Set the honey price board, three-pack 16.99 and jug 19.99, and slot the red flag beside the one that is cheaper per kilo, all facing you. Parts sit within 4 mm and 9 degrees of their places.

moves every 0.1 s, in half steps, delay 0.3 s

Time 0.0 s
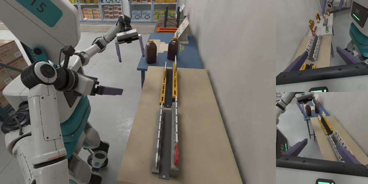C538 R463593374544561566582503443128e447600275 L485601452515558420402518495128e422609528

hold
B500500503
B500500512
B500500524
L499500503 B500500536
R499500503 B500500546
B500500555
B500500563
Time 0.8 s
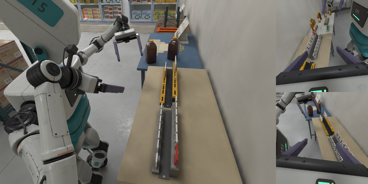C538 R465593380539561569586503448128e455600279 L481601458520559421402518488128e412609530

L498500501 B500500569
B500500572
B500500574
R500500500 B500500575
B500500573
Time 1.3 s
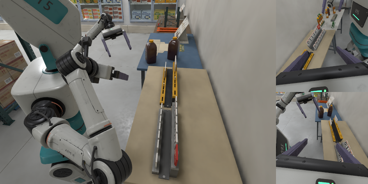C538 R465593400521561576596503471128e481600300 L462601480539558429408518465128e377609532

B500500569
B500500563
B500500555
B500500547
B500500537
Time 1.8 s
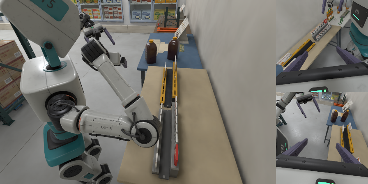C538 R460593423498562579600503501128e503600330 L433601499558558443423518439128e340609525

L502500499 B500500526
R502500499 B500500514
hold
L502500499
hold
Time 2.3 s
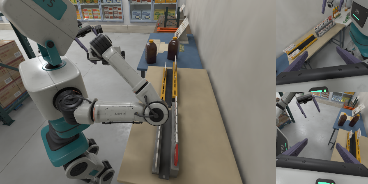C538 R456593431489562578599503511128e510600345 L422601503564558450430518431128e324609518

hold
hold
B503500499
B513500496
B527500492
B540500488
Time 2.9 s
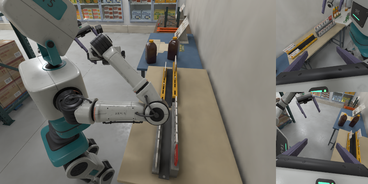C538 R457593431490561578599503511128e510600345 L422601503564558450429518432128e325609519

B550499484
B556499483
B557499483
B554499483
B546499485
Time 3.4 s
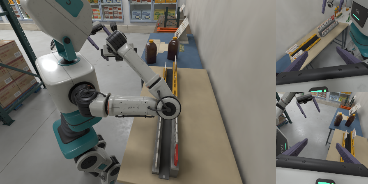C538 R477593441494561579600503506128e526600352 L446601515561558447426518435128e349609535

B535500489
B522500493
hold
B499500495
B498500487
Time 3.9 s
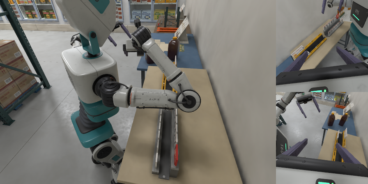C538 R498593450497562579600503501128e542600359 L471601526558559443423518439128e375609551

B500500477
L504502500 B501500468
R502500499 B500500459
B500500452
L502500499 B500500445
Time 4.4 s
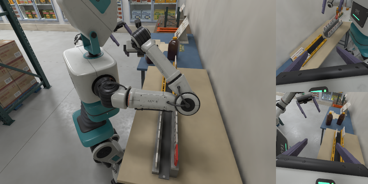C538 R500593445503561579600503494128e538600352 L478601522554558440419518444128e384609553

B501500439
L502500499 B501500433
B500500429
R499500498 B500500426
B500500423
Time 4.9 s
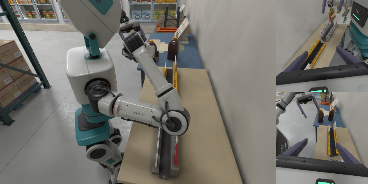C538 R503593427520561576596503472128e520600328 L499601507540558429409518464128e415609559

B500500421
B500500421
B500500422
R500500500 B500500424
B500500426
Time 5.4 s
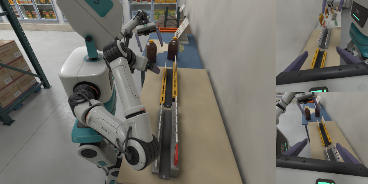C538 R502593403542561567583503445128e488600303 L522601481517559421402518493128e457610555

B500500430
B500500435
B500500441
B500500447
B500500454
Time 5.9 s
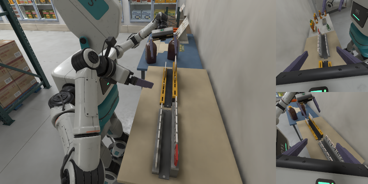C538 R494593382559561553565503424128e453601290 L535601451494559419404518520128e493610541

B500500462
R501500502 L501500502 B500500471
B500500480
B500500489
L499500503
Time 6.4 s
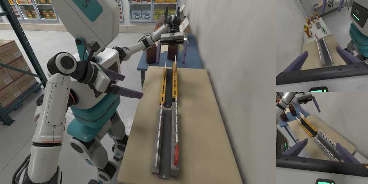C538 R486593370567561542551503414128e431600287 L538601431480559421409518537128e512609527

hold
hold
hold
hold
hold
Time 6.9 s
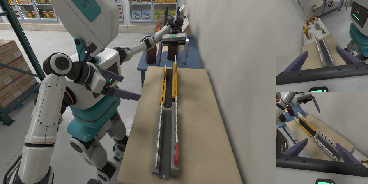C538 R486593370568561541550503413128e428600287 L538601430479558422409518537128e513609526

L500504496501500502500
L503510489504498503500e508502493
L505518484506498506500e509500492
L502522478508498507500e515500487
L503526473510498506500e520500482
L503530469513496507500e524494477
L501534465516496507500e524490477
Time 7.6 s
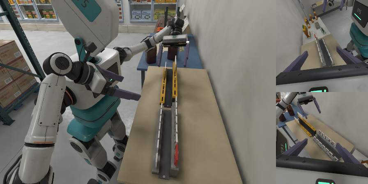C538 R486593370568561541550503413128e428600287 L539604427478560423408514537128e516609524

L500538463517496506500e525490475
L502538462518496504500e525484475
L501540465522494502500e526480472
L502540467523492501500e526476469
Re498498501 L502538471524492498500e522470469
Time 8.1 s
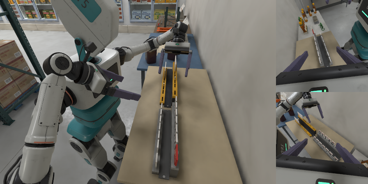C538 R486593370568561541550503413128e428600287 L539614417476571433406502535128e523607517

L506536478522492494500e516466475
L507534484521492493500e515466473
L509530491521492493500e511464478
L511526496518492492500e506466483
L512520498515492494500e506476485
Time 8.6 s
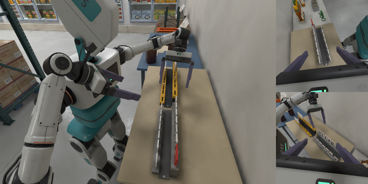C538 R486593370568561541550503413128e428600287 L540624410482583448404497528128e529598509

L512514500513492495500e503476489
L508510502509494495500
L504506500504498495500
hold
L500500500
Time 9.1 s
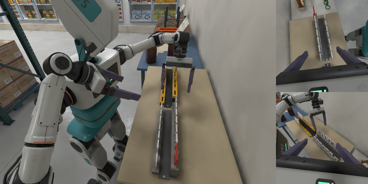C538 R486593370568561541550503413128e428600287 L543630409491591461402499521128e530591505

hold
hold
L502514487500500500460
L505532472500500500460
L507554464500500500460
L508570461
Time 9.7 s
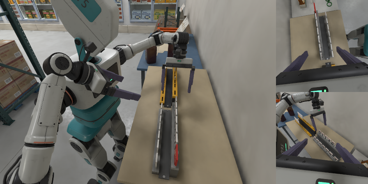C538 R486593370568561541550503413128e428600287 L544632408492592462402500520128e531591504

L506576474500500500460
L502574487500500500460e503520498
L500558496500500500462e500516504
L500538500e498510505
L498520501
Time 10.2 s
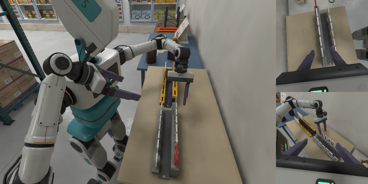C538 R486593370568561541550503413128e428600287 L545650400492592462402500521048e534597499

L500504500
hold
hold
L500500500500500500470
hold
hold
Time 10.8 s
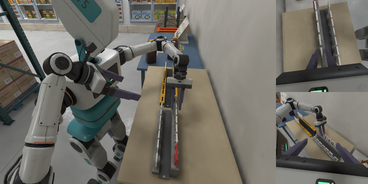C538 R486593370568561541550503413128e428601287 L545655400492592462402500520030e534598499

hold
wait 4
L500498500
L500488500
L500476500
L500464500
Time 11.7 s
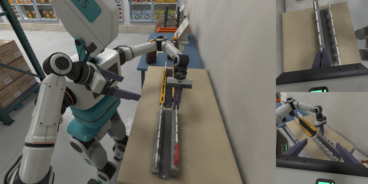C538 R486593370568561541550503413128e428601287 L545655400492592462402500520006e534598499

L500452500
L500432500
L501414502
L504408519
L509414541
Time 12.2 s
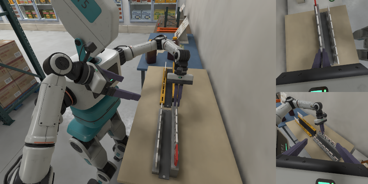C538 R486593370568561541550503413128e428601287 L545646400492592462402500520006e534594498

L514440570
L518472593e467502564
L521498603
L521516603
L520524601
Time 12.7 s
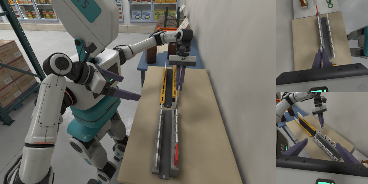C538 R486593370568561541550503413128e428600287 L548625412492592462402500520006e529590506

L520522601
L521522603
L521522603
L520522601
L520524601
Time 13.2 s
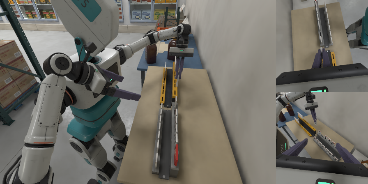C538 R486593370568561541550503413128e428600287 L554629441492592462402500520006e516597524

L520522601
L521522603
L523522602
L520524601
L520524601
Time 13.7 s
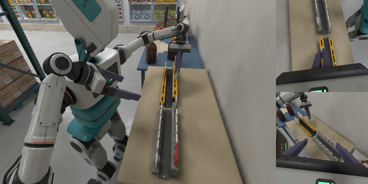C538 R486593370568561541550503413128e428600287 L560636472492592462402500520006e505602533

L522524600
L520526592
L517530580
L511532551
L505530525
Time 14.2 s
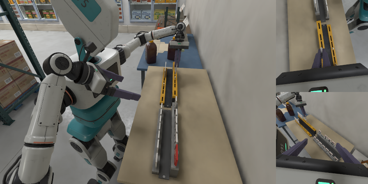C538 R486593370568561541550503413128e428600287 L566643500492592461402500520006e500603536

L502518508
L501506502
hold
hold
hold
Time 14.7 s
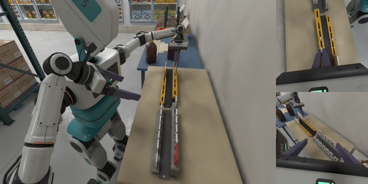C538 R486593370568561541550503413128e428600287 L567649508492592462402500520006e499603536

L500504500
L501508502
L501510502
L501512502
L500512500
L500510500
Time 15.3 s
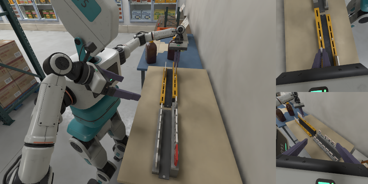C538 R486593370568561541550503413128e428600287 L567650508492592462402500520006e499603536

L500510500
L500510500
L500510500
L499512498
L499512498
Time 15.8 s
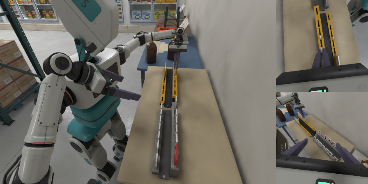C538 R486593370568561541550503413128e428600287 L567653508492592462402500520006e499603536

hold
L500502500
hold
hold
L499502498500500500524
hold
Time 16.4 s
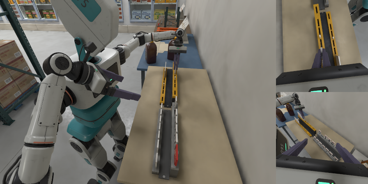C538 R486593370568561541550503413128e428600287 L567655508492592462402500520006e498603537

hold
hold
hold
hold
L500494500
L502472499
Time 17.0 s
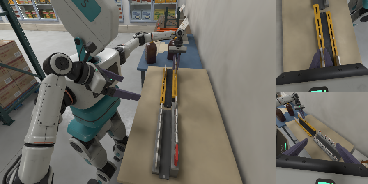C538 R486593370568561541550503413128e428600287 L567656508492592462402500520030e498603537

L500452488
L491448459
L485454428
L482468411
L480482403498500501500
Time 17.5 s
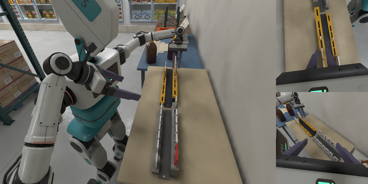C538 R486593370568561541550503413128e428600287 L566647504492592462402500520030e499603536

L480492399
L479496397
L480496399
L480496399
L480496399496500500500
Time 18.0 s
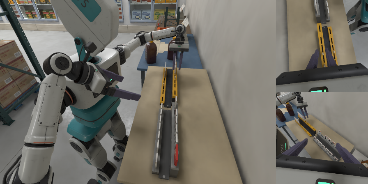C538 R486593370568561541550503413128e428600287 L562642480492592462402500520030e502602535

L480496399
L480496399
Re498500501 L480496399e544490464
L480496399498500501500e544486459
L480496399
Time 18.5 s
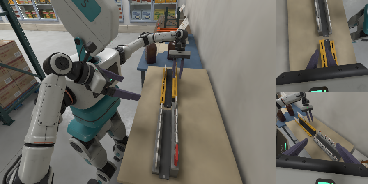C538 R486593370568561541550503413128e428600287 L556641452492592461402500520030e512602528

L480496399
L480496399497500499500
L478496400
L480496399
L481496401
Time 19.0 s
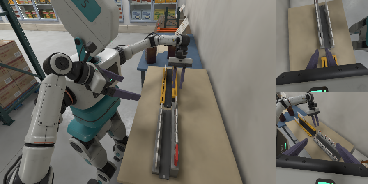C538 R486593370568561541550503413128e428600287 L550640423492592461402500520030e526599513

L481496401498500501500e535484423
L480496399
L480496399497500499500
L480498399
L481504401497500499500
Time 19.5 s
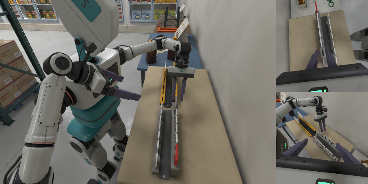C538 R486593370568561541550503413128e428600287 L544639395491591460402499520030e537595491

L482516402
L482532411
L487554441
L494566469
L500558488
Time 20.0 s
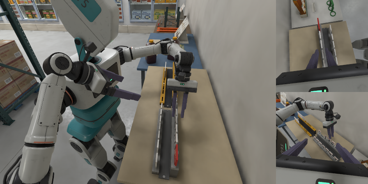C538 R486593370568561541550503413128e428600287 L538641367491591460402500521030e540595466

L501540497e501512502
L500518500
hold
L499500503
hold
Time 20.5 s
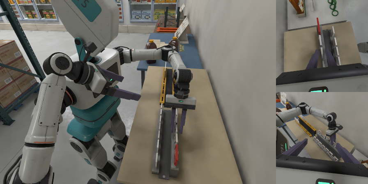C538 R486593370568561541550503413128e428600287 L537655360491591459402500520030e541600463

L500500500500500500470
hold
hold
hold
hold
hold
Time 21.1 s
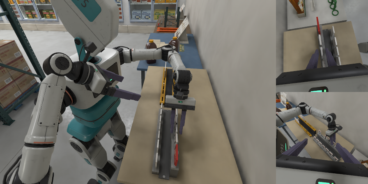C538 R486593370568561541550503413128e428600287 L537655361492591459402500520030e541600463

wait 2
L500498500
L500488500
L500476500
L500462500
L500448500
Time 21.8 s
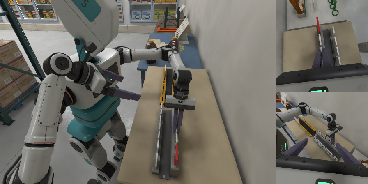C538 R486593370568561541550503413128e428600287 L537654361492591459402500520006e541599463

L500428500
L500412504
L504406519
L508410539
L515430567
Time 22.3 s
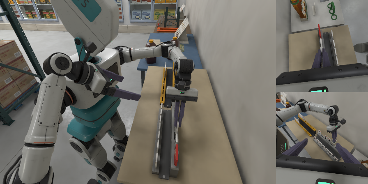C538 R486593370568561541550503413128e428600287 L537637361492591459402500520006e540592462

L518454586
L520476597
L521490603
L522498605e482510590
L519500604
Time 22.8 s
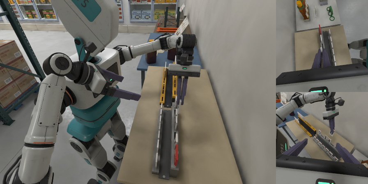C538 R486593370568561541550503413128e428600287 L541620380492591458402500520006e538587478

L519500604
L521500603
L521502603
L521500603
L521500603
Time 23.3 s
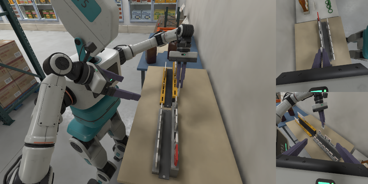C538 R486593370568561541550503413128e428601287 L547620409492591458402500520006e532591502

L521500603
L521500603
L521500603
L521500603
L521500603
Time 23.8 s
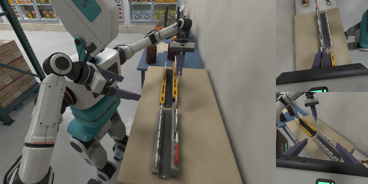C538 R486593370568561541550503413128e428601287 L554620441492591458402500520006e521596519

L521500603
L521500603
L521502603
L520508601
L520522597
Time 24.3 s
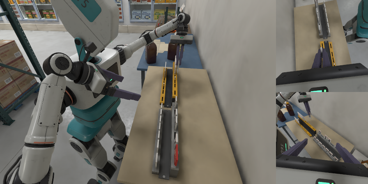C538 R486593370568561541550503413128e428600287 L559620467491590458402500520006e511599528

L520542589
L516568569
L509586545
L504590523
L502582508
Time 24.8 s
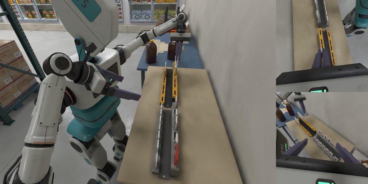C538 R486593370568561541550503413128e428600287 L564632494491591459402500520006e504601533

L501564502
L500542500
L500518500
L499504498
hold
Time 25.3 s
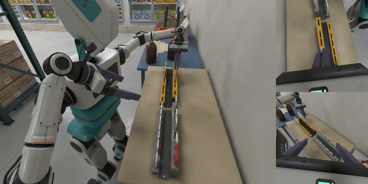C538 R486593370568561541550503413128e428600287 L565650496491591459402500520006e498602537

hold
hold
L502504499
L502506499
L499510498
L499510498
